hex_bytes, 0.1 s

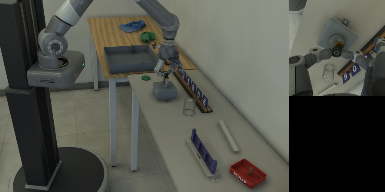R 144 698 1404, 1 100 0, 71 0 70, 20, tips 0 -23 157, 30 99 175, 0 20 160, -30 99 175. Base. Camera 829, 2 51 86, 100 -4 0

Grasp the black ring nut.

8008008008007FFAA2F758008008008008008008008008008007F0800800800800
